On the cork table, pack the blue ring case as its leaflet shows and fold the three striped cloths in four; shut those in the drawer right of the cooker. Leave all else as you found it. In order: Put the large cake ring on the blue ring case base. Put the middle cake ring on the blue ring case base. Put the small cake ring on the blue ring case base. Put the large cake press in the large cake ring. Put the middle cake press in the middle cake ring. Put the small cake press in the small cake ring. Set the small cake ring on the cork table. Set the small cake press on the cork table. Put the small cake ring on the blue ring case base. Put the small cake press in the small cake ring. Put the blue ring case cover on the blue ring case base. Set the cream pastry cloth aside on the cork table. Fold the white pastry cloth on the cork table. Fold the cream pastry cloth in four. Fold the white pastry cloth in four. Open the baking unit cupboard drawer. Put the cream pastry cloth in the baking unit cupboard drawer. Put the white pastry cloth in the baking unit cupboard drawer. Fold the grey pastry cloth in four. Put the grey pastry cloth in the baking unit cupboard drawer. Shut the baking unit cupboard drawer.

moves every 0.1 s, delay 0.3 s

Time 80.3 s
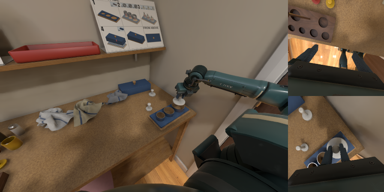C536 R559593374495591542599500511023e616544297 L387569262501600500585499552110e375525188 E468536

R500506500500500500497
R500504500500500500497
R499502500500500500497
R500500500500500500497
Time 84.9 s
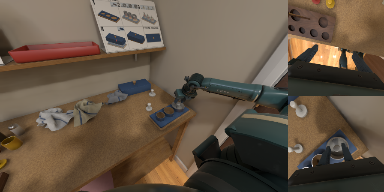C536 R559601375495591542599500511035e615545299 L387569262501600500585499552110e375525189 E468536

R478500523500500500505
R477501524
R478501524
R478500524
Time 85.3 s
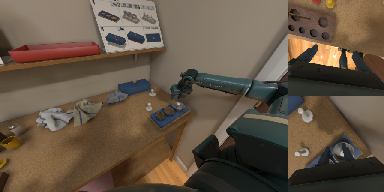C536 R551599383495591542599500511042e608542309 L387569262501600500585499552110e375525188 E468536

R477500524500500500505
R477501524e473492522
R478501525
R478499525
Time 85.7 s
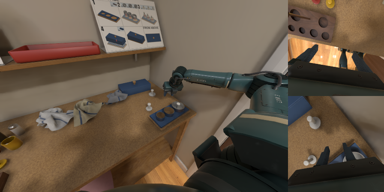C536 R543599392495591542599500511043e601540317 L387569262501600500585499552110e375525188 E468536

R477501524500500500505
R477501524
R478501524
R480502522
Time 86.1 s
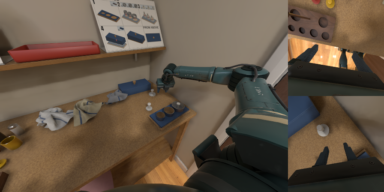C536 R533599402495591542599500511048e589538326 L387569262501600500585499552110e375525188 E468536

R482503520
R487506517
R491508514501500500503
R495510510
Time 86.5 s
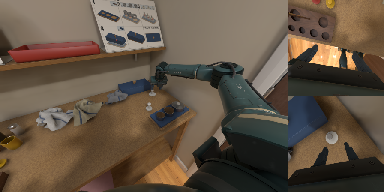C536 R524600412495591541599500511053e576538333 L387569262501600500585499552110e375525188 E468536

R497509507
R498507505
R499504503
hold
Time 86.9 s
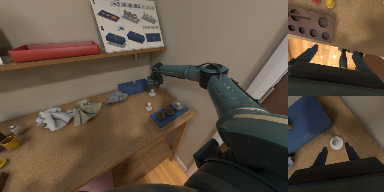C536 R519603418495591542599500511056e567540336 L387569262501600500585499552110e375525188 E468536

hold
R500500500
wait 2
R500505502
R500509504
R500511504
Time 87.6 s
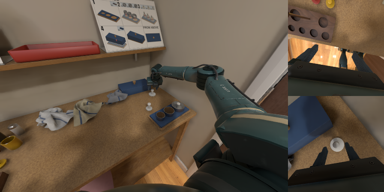C536 R519605420495591542599500511056e566541337 L387569262501600500585499552110e375525188 E468536

R500511504
R500510504
R500510504
R499506502
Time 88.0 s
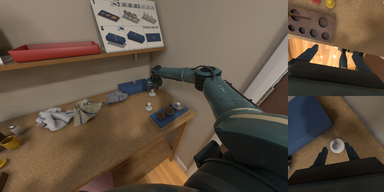C536 R519608421495591542599500511056e564543337 L387569262501600500585499552110e375525188 E468536

hold
R500500500
hold
hold
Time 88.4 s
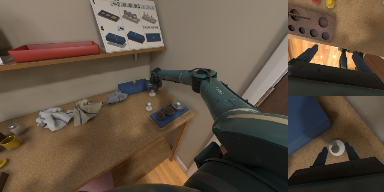C536 R519612422495591542599500511056e562545337 L387569262501600500585499552110e375525188 E468536

hold
R500500500500500500497
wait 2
R500500500500500500497
hold
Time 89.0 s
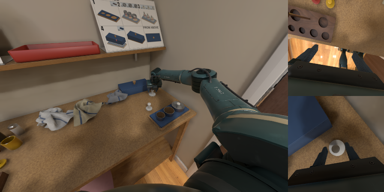C536 R519612422495591542599500511053e562545338 L387569262501600500585499552110e375525188 E468536

R500500500500500500497
hold
R500500500500500500497
hold
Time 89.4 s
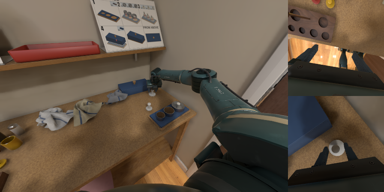C536 R519612422495591542599500511047e562545338 L387569262501600500585499552110e375525188 E468536

R500500500500500500497
hold
R500500500500500500497
hold
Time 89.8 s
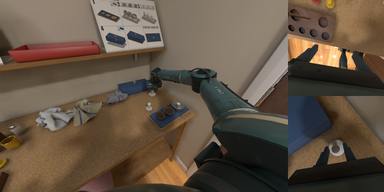C536 R519612422495591542599500511041e562545338 L387569262501600500585499552110e375525188 E468536

R500500500500500500497
hold
R500500500500500500497
hold
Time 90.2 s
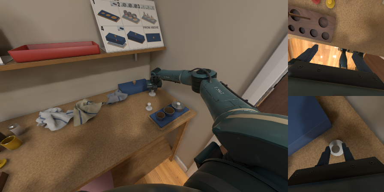C536 R519612422495591542599500511035e562545338 L387569262501600500585499552110e375525188 E468536

R500500500500500500497
hold
R500500500500500500497
hold
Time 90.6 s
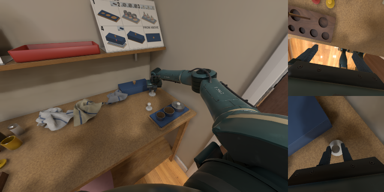C536 R519612422495591542599500511029e562545338 L387569262501600500585499552110e375525188 E468536

R500500500500500500497
hold
R500500500500500500497
hold
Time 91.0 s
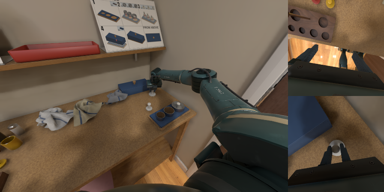C536 R519612422495591542599500511023e562545338 L387569262501600500585499552110e375525188 E468536

R500500500500500500497
R500500500500500500497
R500500500500500500497
R500500500500500500497
R500500500500500500497
R500500500500500500497
R501495498500500500497
R502485496500500500497
R503478494500500500497
R502476493500500500497
R503476493500500500497
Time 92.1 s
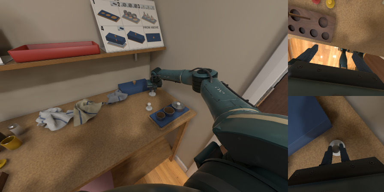C536 R519610422495591542599500511023e562545337 L387569262501600500585499552110e375525188 E468536

R503476493500500500497
R504478492499500500497
R504480490499500500497
R506485485500500500497
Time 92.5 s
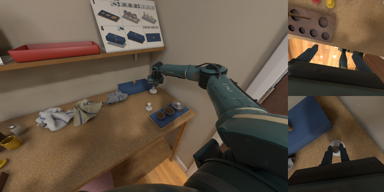C536 R520600419495590542599500511023e568540336 L387569262501600500585499552110e375525188 E468536

R508489479500500500497
R510494474500500500497
R510497471500500500497e527495487
R511499469500500500497
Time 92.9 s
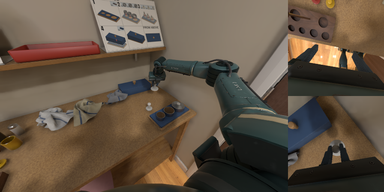C536 R522592413495591542599500511023e573536334 L387569262501600500585499552110e375525188 E468536

R512499468500500500497
R512500468499500500497
R511499468499500500497
R511500468499500500497
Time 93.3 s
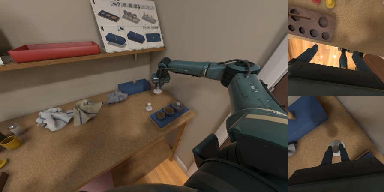C536 R528591399495590543599500511023e588535327 L387569262501600500585499552110e375525188 E468536

R512499469500500500497
R512499469500500500497
R511499469500500500497
R511500468499500500497
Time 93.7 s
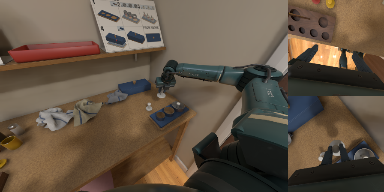C536 R532591387495591542599500511023e596537322 L387569262501600500585499552110e375525188 E468536

R512500468499500500497
R511500470500500500497
R509501474500500500497
R508504480500500500497
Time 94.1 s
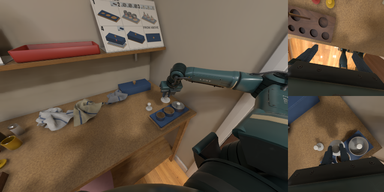C536 R537591374495591542599500511023e604539314 L387569262501600500585499552110e375525188 E468536

R505507486499500500497
R502510492499500500497
R501512497500500500497
R501512499500500500497
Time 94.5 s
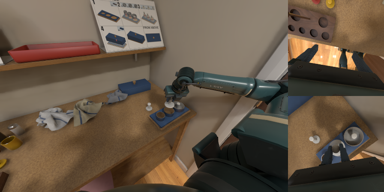C536 R541592363495591542599500511023e611543305 L387569262501600500585499552110e375525189 E468536

R500511500500500500497
R500508501500500500497
R500506500500500500497
R500503500500500500497
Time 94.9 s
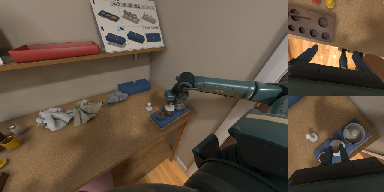C536 R541597362495591542599500511023e611543305 L387569262501600500585499552110e375525188 E468536

R500501500500500500497
R500500500500500500497
R500500500500500500497
R500499500500500500497
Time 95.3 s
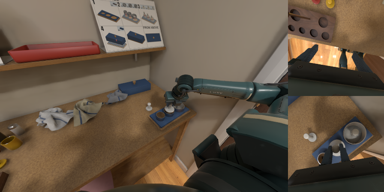C536 R541599362495591542599500511023e611543305 L387569262501600500585499552110e375525188 E468536

R500499500500500500497
R500500500500500500497
R499500500500500500497
R499501500500500500497
R499501500500500500497
R499502499500500500497
R499503499500500500497
R500504499500500500497
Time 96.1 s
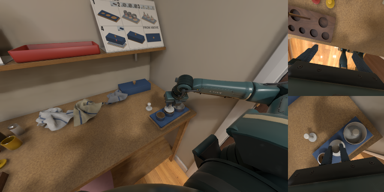C536 R541599362495591542599500511023e611543305 L387569262501600500585499552110e375525188 E468536

R500504500500500500497
R500505500500500500497
R500505500500500500497
R500505500500500500497
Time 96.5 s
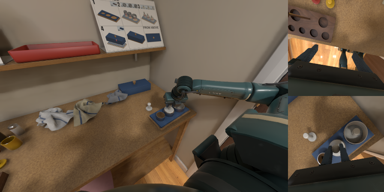C536 R541600362495591542599500511023e611543305 L387569262501600500585499552110e375525188 E468536

R500505500500500500497
R500506500500500500497
R500507500500500500497
R500508500500500500497
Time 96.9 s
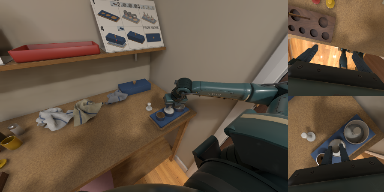C536 R541602362495591542599500511023e611543306 L387569262501600500585499552110e375525188 E468536

R500508500500500500497
R500507500500500500497
R500507500500500500497
R500507500500500500497
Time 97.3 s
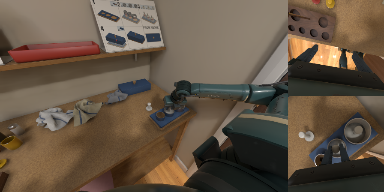C536 R541606362495591542599500511023e611543306 L387569262501600500585499552110e375525188 E468536

R500506500500500500497
R500503500500500500497
R500500500500500500497
hold
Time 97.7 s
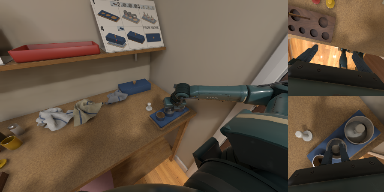C536 R541609362495591542599500511023e610543306 L387569262501600500585499552110e375525188 E468536

hold
R500500500500500500510
R500500500500500500508
hold
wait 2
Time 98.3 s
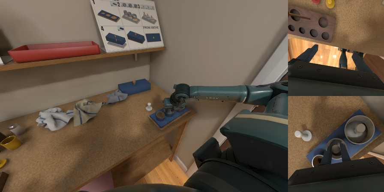C536 R541609362495591542599500511031e610543307 L387569262501600500585499552110e375525188 E468536

hold
R500493500
R500485500
R500482500
R499483500
R496485501
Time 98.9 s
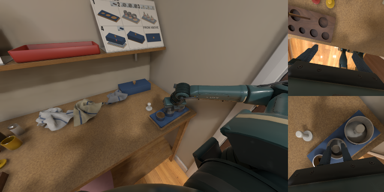C536 R541606362495591542599500511031e611543306 L387569262501600500585499552110e375525188 E468536

R492487503500500500506
R484492506
R477495508500500500510e483492520
R471499510e476489526
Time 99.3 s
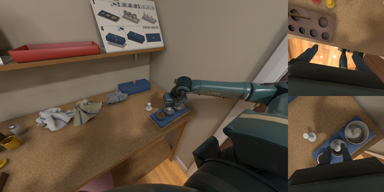C536 R539599363495591542599500511033e610543307 L387569262501600500585499552110e375525189 E468536

R467501511500500500506e472489528
R465502512e469490528
R466502512500500500506
R469503511
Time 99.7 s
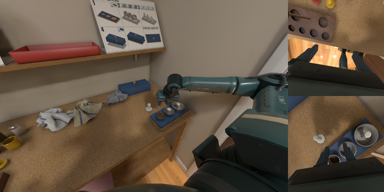C536 R529599366495591542599500511047e604541314 L387570262501600500585500552110e375526188 E468536

R473505510
R480506509
R487509508
R494510506
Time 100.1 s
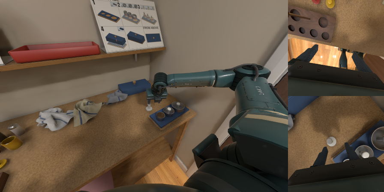C536 R515600371496591542599500511055e591537325 L387569262501600500585499552110e375525188 E468536

R498509504
R499506503
R500504502
R500502501
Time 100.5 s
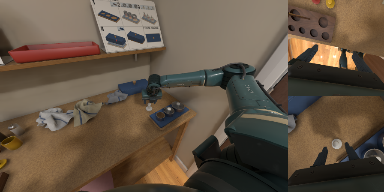C536 R510604374495591542599500511055e584537330 L387569262501600500585499552110e375525188 E468536

hold
R500500500
hold
hold
R500504502
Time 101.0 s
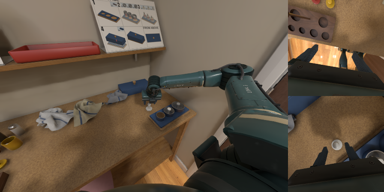C536 R510605375495591542599500511055e583538330 L387569262501600500585499552110e375525188 E468536

R500509503
R499511504
R499510504
R500509504
R500509504
R500506503
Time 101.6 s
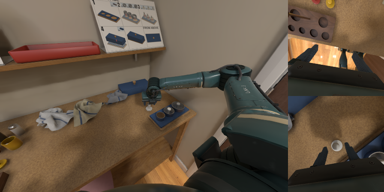C536 R510609376495591542599500511055e582539330 L387569262501600500585499552110e375525188 E468536

hold
hold
hold
R500500499500500500497
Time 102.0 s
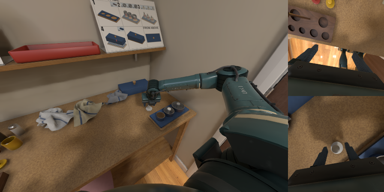C536 R510612377495591542599500511055e582540331 L387569262501600500585499552110e375525188 E468536

R500500500500500500497
R500500500500500500497
hold
R500500500500500500497
R500500500
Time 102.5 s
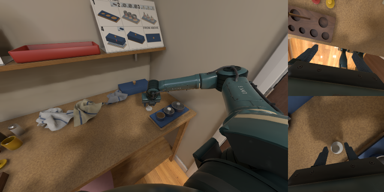C536 R510612377495591542599500511049e582540331 L387569262501600500585499552110e375525188 E468536

R500500500500500500497
hold
R500500500500500500497
hold
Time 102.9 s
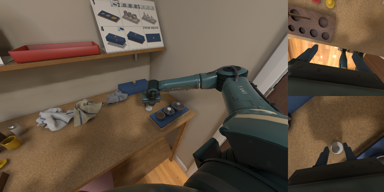C536 R510612377495591542599500511043e582540331 L387569262501600500585499552110e375525188 E468536

R500500500500500500497
hold
R500500500500500500497
hold
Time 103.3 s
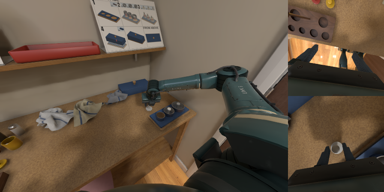C536 R510612377495591542599500511040e582540331 L387569262501600500585499552110e375525188 E468536

R500500500500500500497
hold
R500500500500500500497
hold
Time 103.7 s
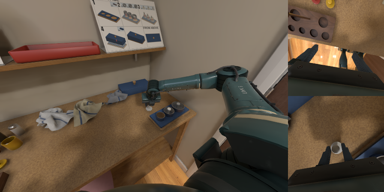C536 R510612377495591542599500511034e582540331 L387569262501600500585499552110e375525188 E468536

R500500500500500500497
hold
R500500500500500500497
hold
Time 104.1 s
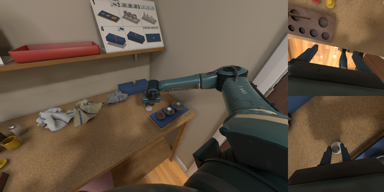C536 R510612377495591542599500511025e582540331 L387569262501600500585499552110e375525188 E468536

R500500500500500500497
hold
R500500500500500500497
R500500500500500500497
R500500500500500500497
R500500500500500500497
R500500500500500500497
R500500500500500500497
R500500500500500500497
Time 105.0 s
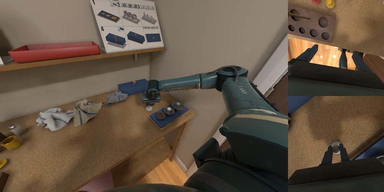C536 R510612377495591542599500511023e582540331 L387569262501600500585499552110e375525188 E468536

R500495500500500500497
R500486499500500500497
R500480499500500500497
R501478499500500500497
R501478499500500500497
R501477499500500500497
R502479497500500500497
